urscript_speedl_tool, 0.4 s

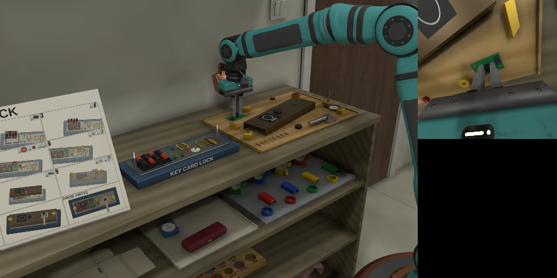R 75 565 1376, 0 100 0, -87 0 -49, 12. Base. Camera 592, -2 43 90, 100 4 0

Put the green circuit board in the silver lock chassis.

speedl(in_tool([0.009, 0.017, -0.069, 0.00, 0.00, 0.10]), a=5)
rq_move(255)
set_base([0.000, 0.000, 0.000])
